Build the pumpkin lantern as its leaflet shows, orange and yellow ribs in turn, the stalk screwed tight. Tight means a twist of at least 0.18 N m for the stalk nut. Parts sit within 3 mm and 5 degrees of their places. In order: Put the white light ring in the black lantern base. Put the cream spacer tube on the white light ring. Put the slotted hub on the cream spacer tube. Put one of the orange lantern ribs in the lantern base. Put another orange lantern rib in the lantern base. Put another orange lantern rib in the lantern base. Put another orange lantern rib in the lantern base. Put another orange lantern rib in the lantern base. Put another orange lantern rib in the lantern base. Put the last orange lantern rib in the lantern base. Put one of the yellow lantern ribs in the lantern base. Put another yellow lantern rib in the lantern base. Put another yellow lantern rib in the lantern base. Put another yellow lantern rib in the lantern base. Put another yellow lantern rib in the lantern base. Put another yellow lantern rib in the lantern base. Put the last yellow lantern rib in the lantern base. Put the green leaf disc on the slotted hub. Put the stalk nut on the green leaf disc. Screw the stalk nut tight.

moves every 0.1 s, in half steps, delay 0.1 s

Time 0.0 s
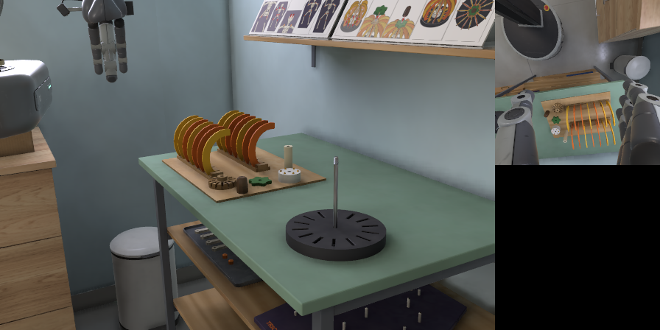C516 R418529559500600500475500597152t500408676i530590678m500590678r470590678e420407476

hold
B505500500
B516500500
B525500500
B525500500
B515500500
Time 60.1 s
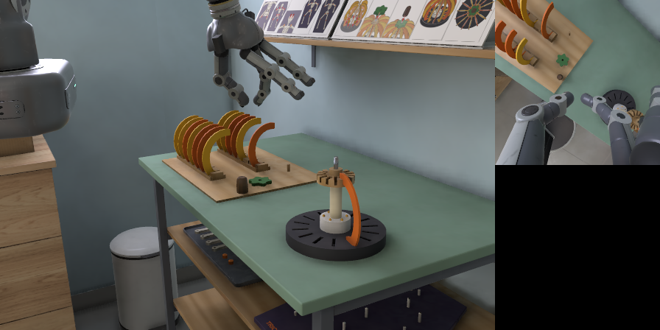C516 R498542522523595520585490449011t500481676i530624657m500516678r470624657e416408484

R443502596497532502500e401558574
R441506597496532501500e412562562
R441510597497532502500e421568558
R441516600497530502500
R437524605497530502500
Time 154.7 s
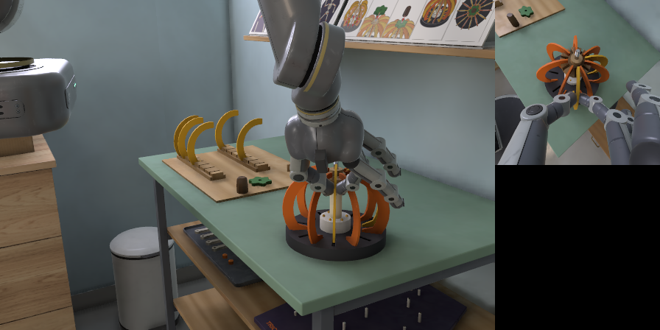C516 R533570450523580555596490474000t500488675i530595676m500510678r470597676e482431453

R500506500
R499506498498502501500
R499506498497502500500
R501506504493500500500
R502508510491500501500
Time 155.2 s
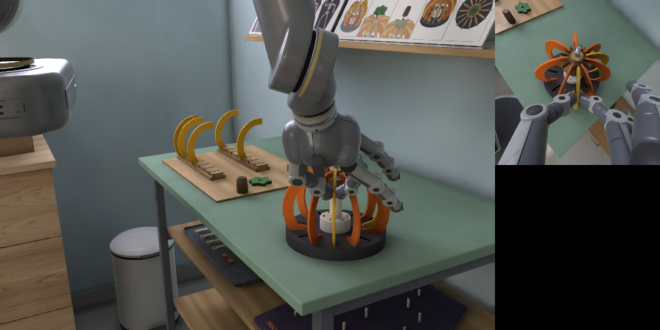C516 R532571450524581554596489473000t500488675i530595676m500510678r470597676e483431454

R504506512491500501500
R501506509491500501500
R502502506494500502500
hold
hold
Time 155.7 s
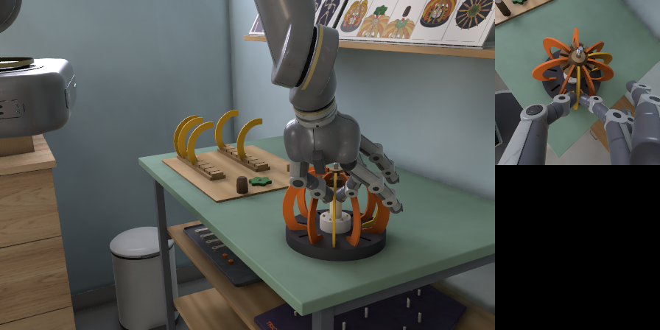C516 R533573452523585548596489474000t500488675i530595676m500510678r470597676e481431459

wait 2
Rt500503499m500495498
R498502501t500501500m500499500
Rt500498500m500501500
Rt500497500m500502500
Rt500496500m500503500
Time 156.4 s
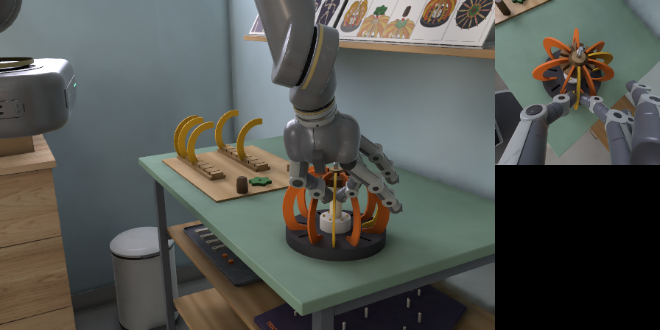C516 R533573452523585548596489474002t500486676i530595676m500512679r470597676e481431459

Rt500496500m500504500
Ri500504498r500503498
Ri500505497r500505497
Ri500505498
R499498498
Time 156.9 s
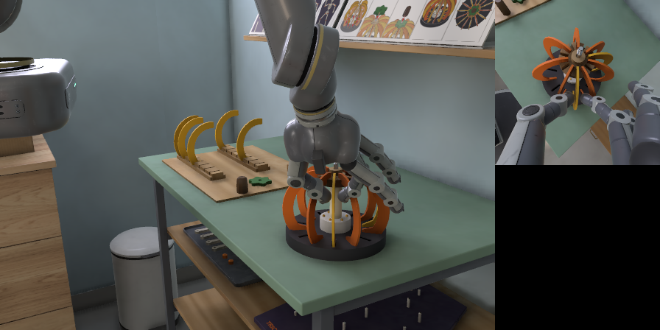C516 R533573452523585548596489474009t500483676i530598674m500516678r470600674e481431459

R497490495
R496480491
R492472489i500511494r500511494
R490470492500498500500t500499500i500516490r500515490
R483468514498494501500i500516489r500515489
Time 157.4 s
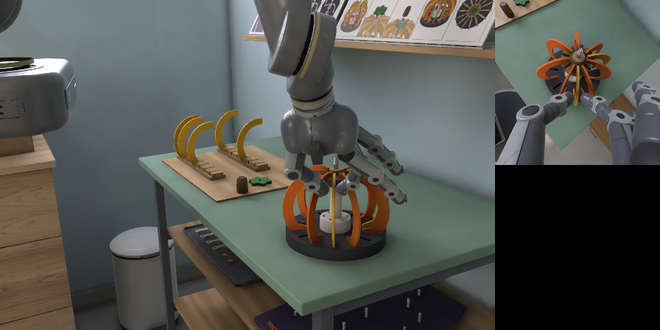C516 R531567450523585548596489475010t500482676i530610669m500516678r470611668e477427458

R480468541497486502500i500512491r500512491
R475472572494476502500i500509493r500509493e458474537
R470478597491468501500i500506495e453478548
R469482612490458500500r500502498e451482552
R471486618487452499500i500501499
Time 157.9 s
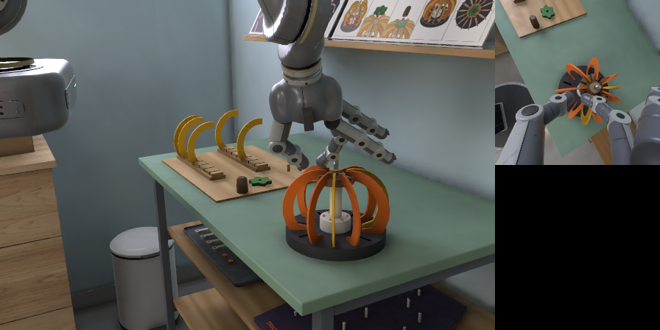C516 R525561468512588547599489495011t500481676i530624658m500516678r470624658e468421465

R472488617486448498500
R471490616486444498500i500502498
R473492612488444496500
R474492609487444495500e466510553
R474494606487444492500e465512554
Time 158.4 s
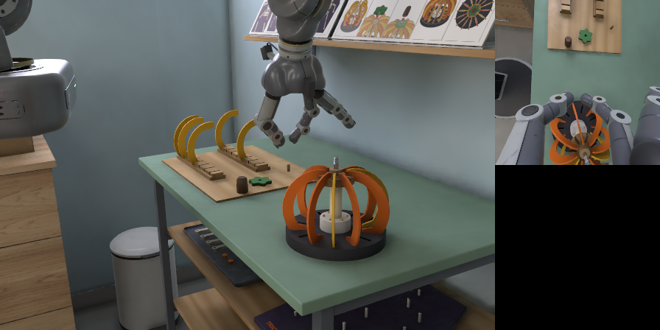C516 R517558499493593536588488547011t500481676i530623659m500516678r470624657e457419478

R474494606489444491500e468516549
R474494606490442490500e469516546
R474496606492442489500e471518545
R473498607494442487500e471520542
R472498610494442485500e471522542
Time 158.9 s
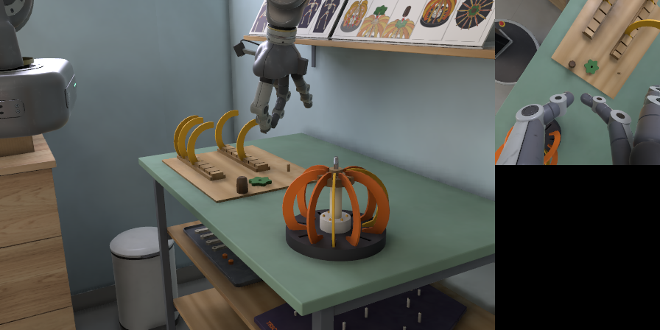C516 R509557529487597520548489587011t500481676i530623659m500516678r470624657e448424492

R472496613496442483500e471526542
R468498615497442485500e473530541
R469500617500442486500e476532539
R469502619502444486500e479536539
R471506618502450486500
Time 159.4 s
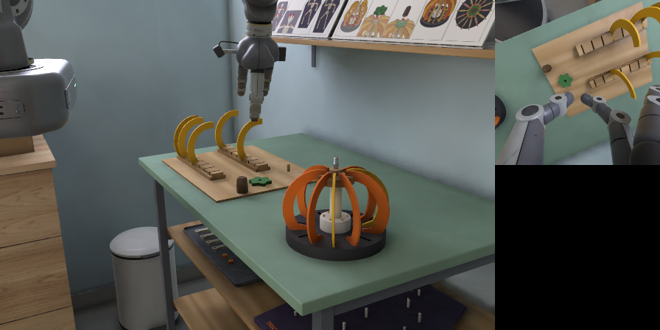C516 R501556560492599510492489599011t500481676i530623659m500516678r470624657e441432504

R469510617504456488500
R473516604505464489500
R477522589504472492500
R485532562504482495500
R492538537503492498500
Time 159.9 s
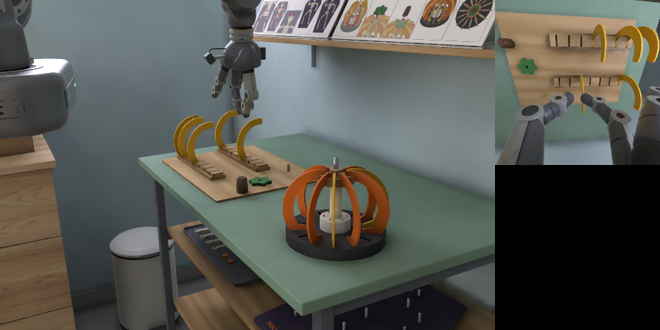C516 R494561589498599510457490590011t500481676i530623659m500516678r470625657e439446514

R497534517504498499500
R499526506
R500516500e497510507
R500508500
R500504500
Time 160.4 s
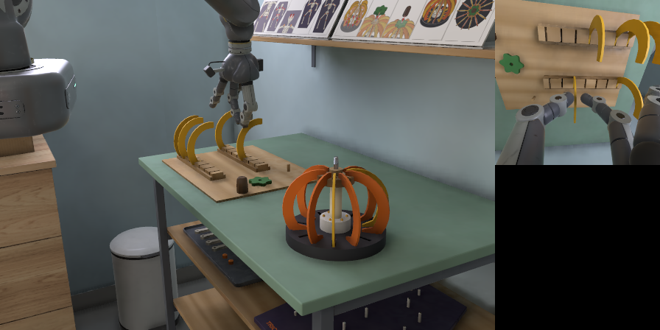C516 R493568593498599512455489589011t500481676i530623659m500516678r470625657e439453518

hold
hold
hold
hold
R502506496501500502500
R504514495504500502500
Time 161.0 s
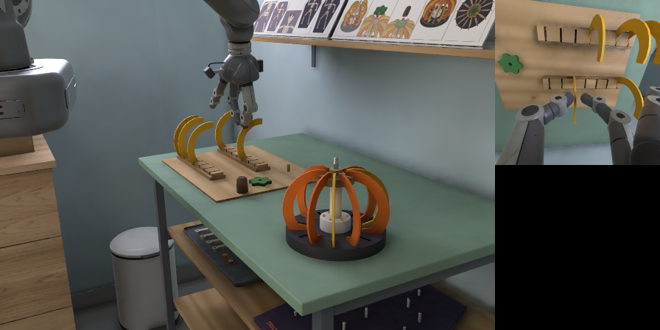C516 R493569593498599512455488589011t500481676i530623659m500516678r470625657e439453518

R504518495504500502500
R502518496
R500518500
R500518503
R501514502
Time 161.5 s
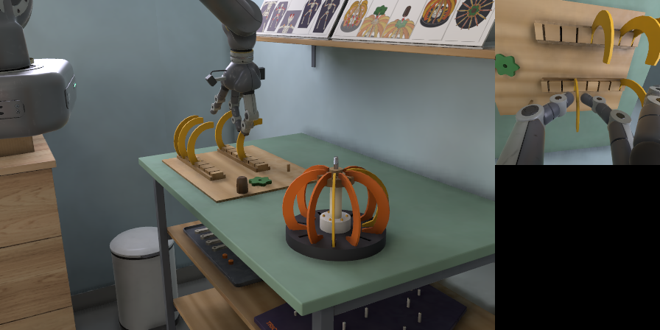C516 R494574592497599514455486588011t500481676i530623659m500516678r470625657e441455518

R500508500
hold
hold
R500500500t500504500i500502498m500495499
Rt500505500m500494499
Rm500494500
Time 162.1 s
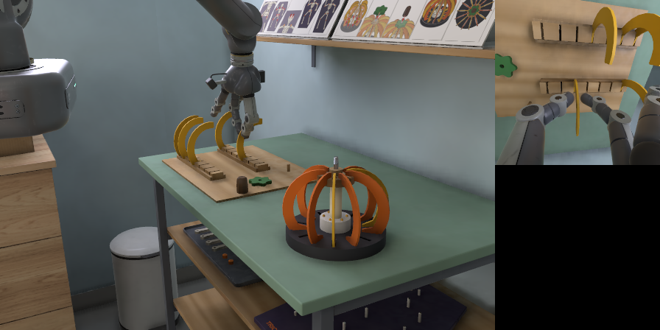C516 R494576592497599514455486588010t500482676i530623659m500515678r470625657e442456518

Rt500505500m500496500
Rt500505500m500501500
Rt500501500m500497499
R500498500t500502498i500501499m500492496r500497503
R500486500t500504497i500496503m500486494r500493506
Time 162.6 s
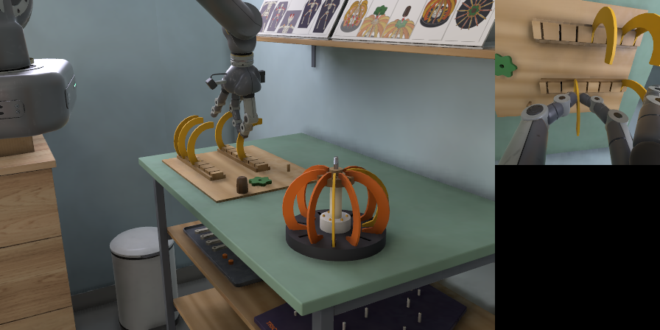C516 R494576592497599514455486588001t500487676i530622660m500512678r470624657e442456518

R500472500t500505497i500492506m500489495r500493506
R500458497i500492506m500490496r500492506
R504452492t500506498i500495503r500492506
R518448473i500499501r500492506
R529448448i500501499r500492505
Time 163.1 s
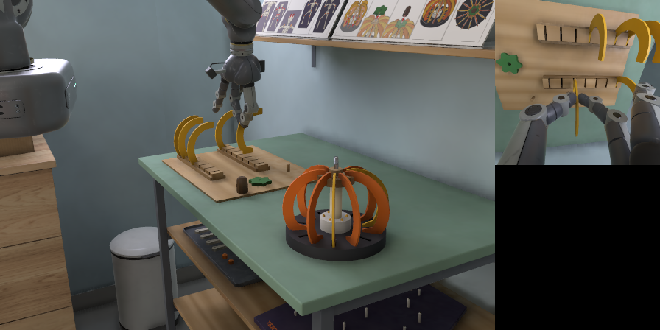C516 R494567592497599514455486588000t500487675i530608670m500509677r470615665e441451516

R534450420500500500500r500492505e501434460
R533456397499500498500i500502499r500492505
R527462386499500498500r500492504
R524468381
R519474377499500498500e500436441
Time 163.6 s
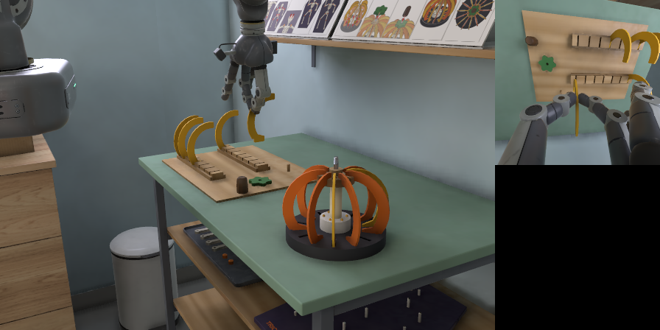C516 R502555569498599515455486588000t500487675i530605672m500509677r470602673e442432504

R512478377r500495502e495440440
R503482376499500498500e495444437
R504484373e497450436
R502486374499500498500e495454437
R500488375498500497500
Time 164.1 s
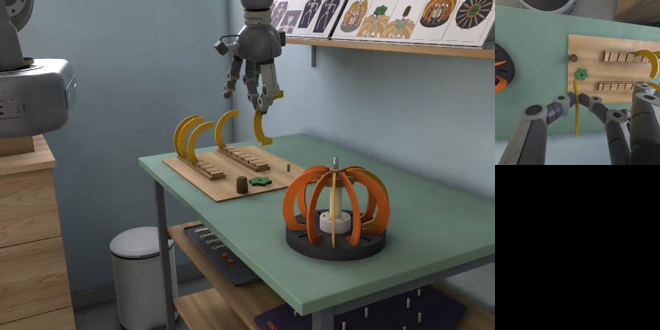C516 R505548531500599516455486588000t500487675i530606671m500509677r470595676e441413482

R496492376
R493494375499500498500
R492498374
R490500375499500498500
R490504375e494480450
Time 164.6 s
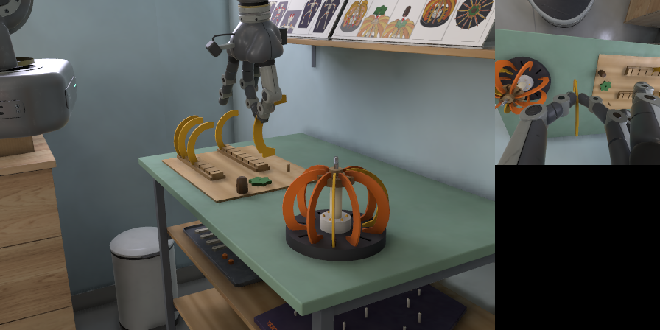C516 R504547500503599516454487588000t500487675i530606671m500509677r470595676e440405467

R490510375499500498500
R492520381499500498500
R498528386
R509538405497500500500
R521548432
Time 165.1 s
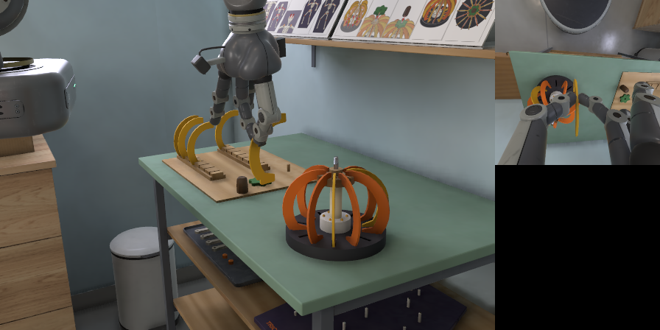C516 R502551467505599516454488588000t500487675i530606671m500509677r470595676e442401453

R536558465499500498500m500491497
R549562490
R551554506499500498500
R544542518
R533528519
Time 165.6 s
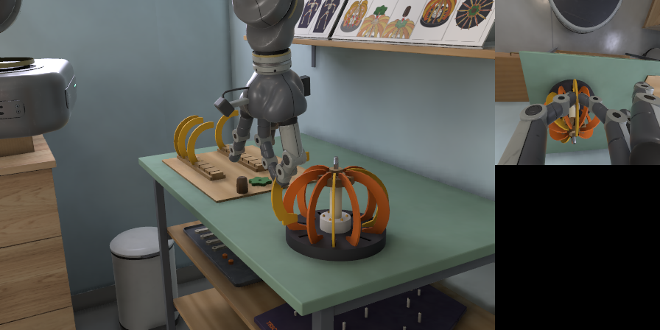C516 R512566458505599516453488588000t500487675i530606671m500509678r470595676e461411452

R522516514
R513508508
R507504503
R503502500
hold
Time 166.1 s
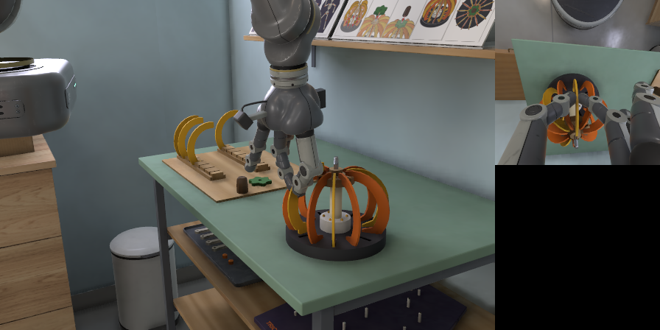C516 R518571461505599515453489588000t500487675i530606671m500509678r470595676e467416454

hold
hold
hold
R500502503500500497500e502498489
R498506504499500496500e502498486
R498506501e504500488
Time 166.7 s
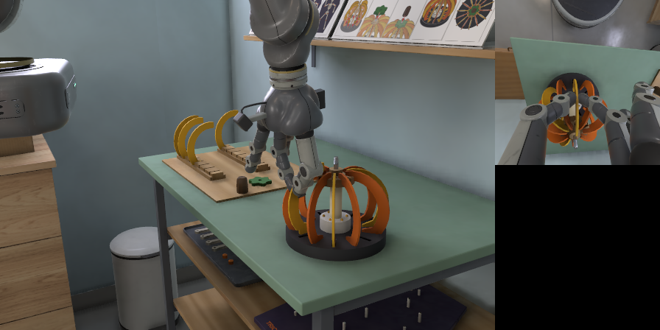C516 R518571461507599515453490588000t500487675i530606671m500509678r470595676e467415453

R498506501e505502489
R500506500498500501500e505504497
R500506500498500504500e505506507
R504506502497500507500e508510519
R508508504496500508500e510516528
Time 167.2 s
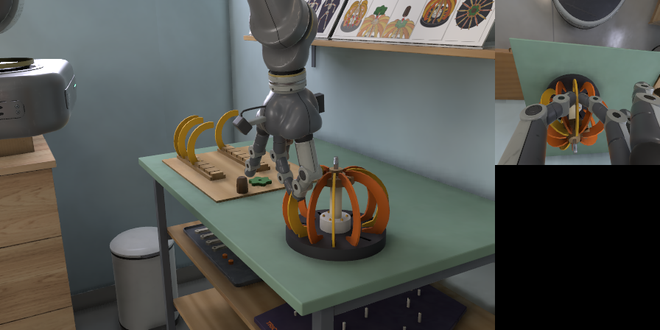C516 R518573462505599514453490588000t500487675i530606671m500509678r470595676e469417453

R511508505497500510500e513518525
R510506500499500508500e513516518
R506504501499500506500
hold
R500502500
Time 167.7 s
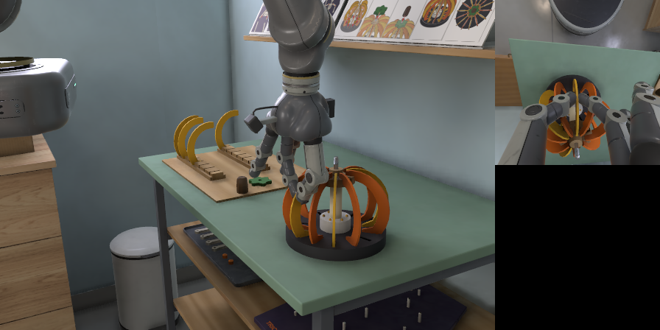C516 R519574462499599512454489588000t500487675i530606671m500509678r470595676e471420458

hold
Rt500505498i500501499m500494497
Rt500502499m500498499
Rt500499500i500501500m500501500
Rt500497500m500502500
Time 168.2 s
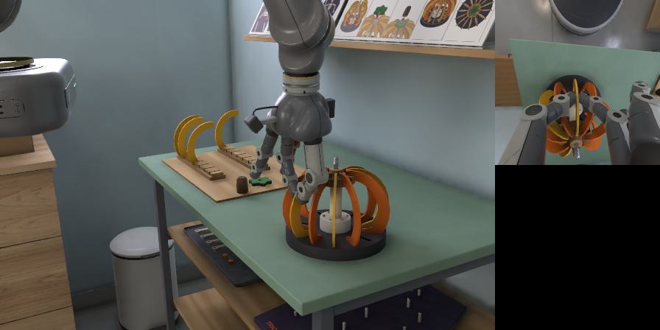C516 R519574462499599512454489588001t500486675i530604673m500511678r470595676e471420457

Rt500496500m500503500
Rt500495500m500504500
Ri500499501
R500498500t500496500i500501500
R502488499i500500501
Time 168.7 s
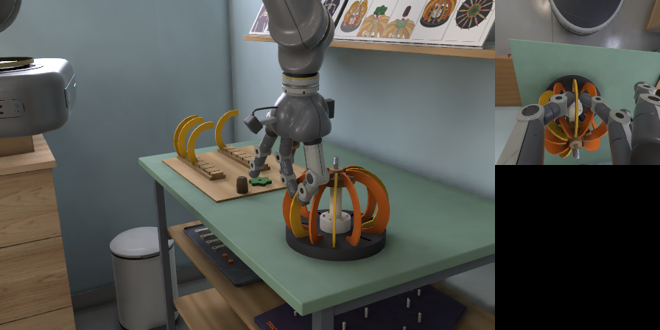C516 R519574462499599512454489588008t500482675i530607671m500514678r470595676e471420458

R502478499
R497468500t500501500i500507495m500502500r500511494
R495462506500502500500i500513491r500517491
R485462528500512500500i500513490r500517490
R474466550498524501500i500511491r500515490
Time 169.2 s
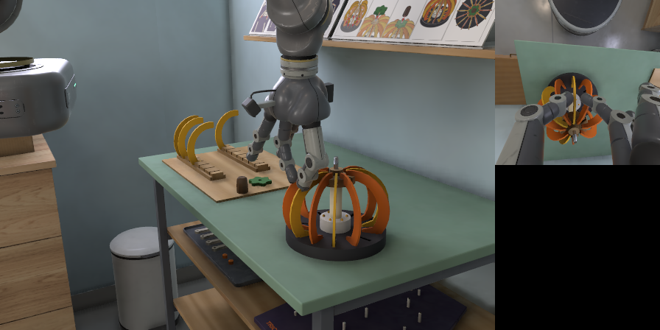C516 R519567463500599512456489589012t500481675i530615665m500516678r470607670e466416457

R461470576500540503500i500508493r500513490
R453476594500552503500i500505496r500510492e435484560
R452484595500558503500t500500501i500505496r500506495e434490566
R455488593500562500500r500503497
R456490587501564502500r500502499
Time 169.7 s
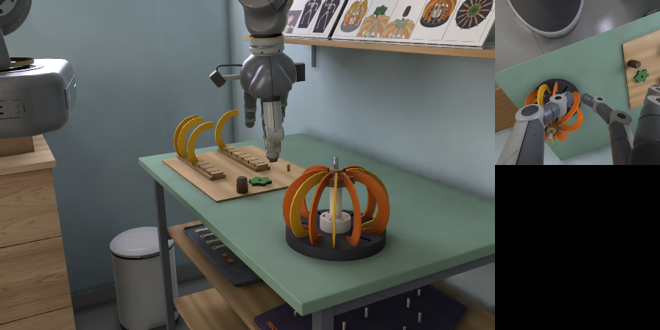C516 R507560486503599511499489599012t500481676i530622659m500517678r470623658e450411470

R458492583501564502500
R458494583500566503500i500503497
R459494585500568503500e425518567
R461494584501570502500e421522568
R458496583503570500500e418528565
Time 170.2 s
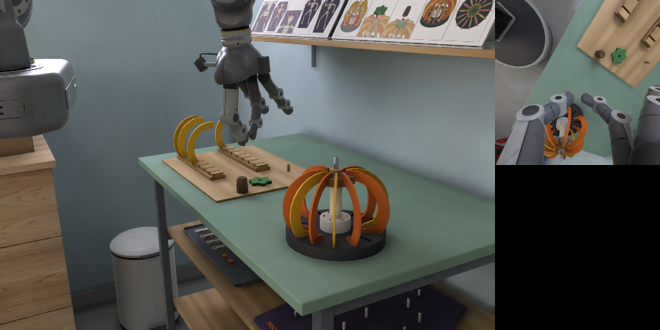C516 R496558509508599508559489580012t500481676i530623659m500517678r470624658e432412487

R458496586503574500500
R458498586501576502500r500501499
R457498589503578500500
R457498591503580500500
R455498595503580500500e410576556
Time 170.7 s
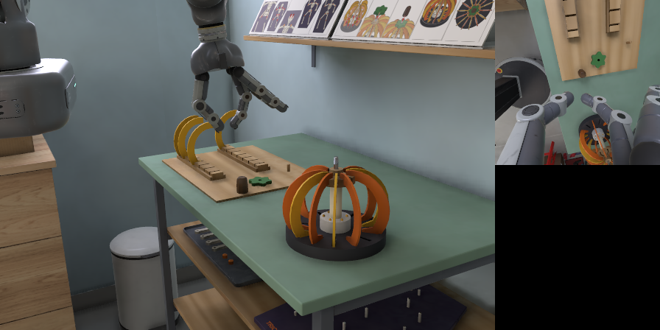C516 R485557533511599503598489519012t500481676i530622659m500517678r470623658e408423504

R454498598502582499500
R450500603502582499500
R450502606503582500500r500502498
R449504609504580499500
R450508610503572498500e474588533
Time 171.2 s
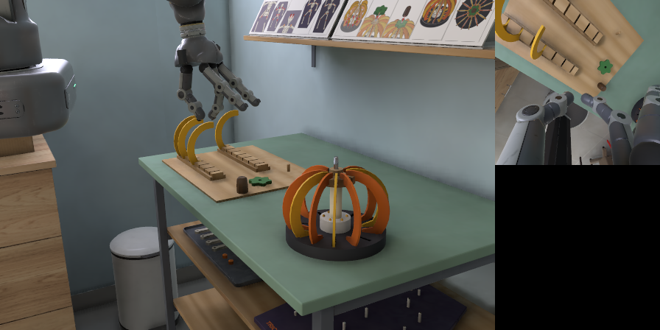C516 R470557564510599495578488438012t500481676i530622659m500517678r470623659e385451520

R451512605502562499500e489584530
R458518590503548500500
R471524570503534500500
R484534543503520500500
R492538523503510500500
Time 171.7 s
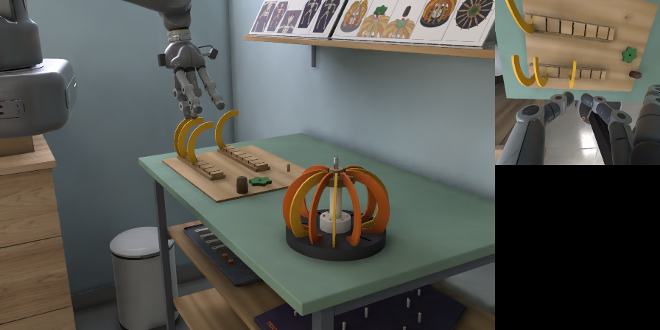C516 R460563586509599491546488412012t500481676i530622659m500517678r470623659e385469526

R500534507
R504524499
R503514498
R502506499
hold
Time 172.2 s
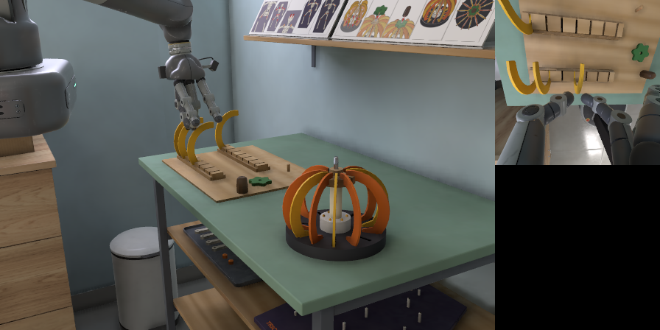C516 R460569587508599491544488411012t500481676i530622659m500517678r470623659e386472527

hold
hold
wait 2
R504508495504500502500
R506520491507502503500
R506526491504502502500
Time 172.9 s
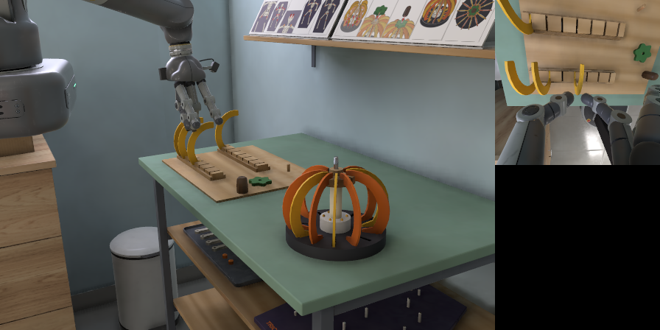C516 R460570587507600493545491411012t500481676i530622659m500517678r470623659e386472527

R502528496501500502500
R502522499
R500512500e496514501
R499504498
R499502498
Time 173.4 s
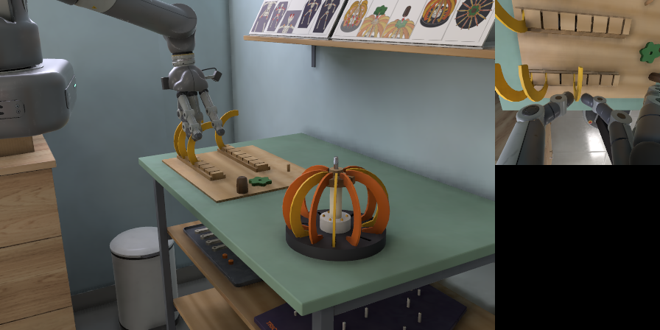C516 R461576586507600494544492411012t500481676i530622659m500517678r470623659e387475527

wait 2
Rt500506500i500502498m500495500r500502498
hold
Rt500506500m500495500
Rt500506500i500503497m500495500
Rt500500499m500495500
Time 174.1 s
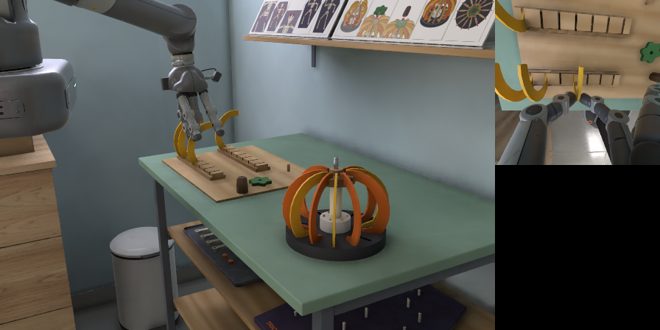C516 R461576586507600494544492411003t500486676i530621660m500512678r470622659e386475527

Rt500503499m500498499
R502498499t500506497i500502498m500494496r500501499
R500486500t500509496i500497502m500490495r500496503
R499470498i500493505r500492506
R502458496500498500500i500493505r500492506
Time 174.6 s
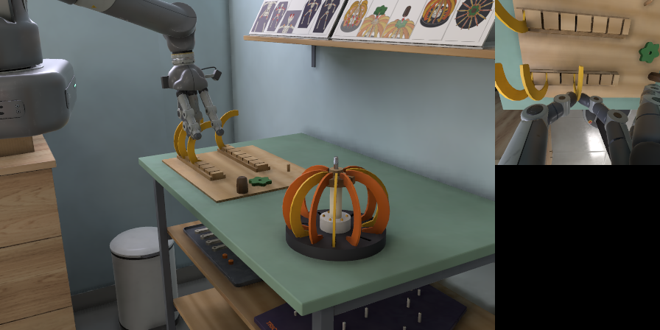C516 R461574586507600494544492411000t500488676i530616664m500510678r470617663e386475527

R508452490500494500500i500496503r500495503
R523444477500482497500i500499500r500499501
R538438456500466497500i500501499r500501499
R554432438500448493500
R566430427500436490500e503414469
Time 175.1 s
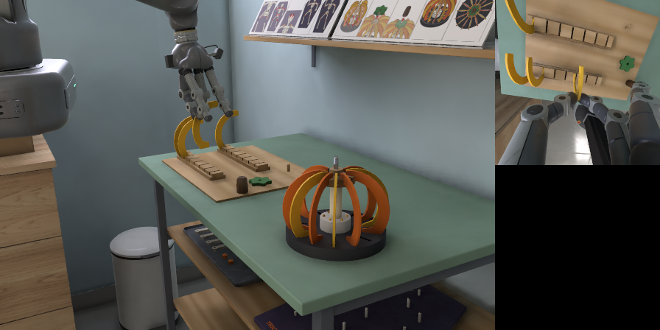C516 R467559579510600497561492421000t500488676i530604673m500510678r470606672e386462524

R569434420498424487500
R571438416497416485500
R571446416496414483500
R572450418493414483500
R569454420491412484500e560410436
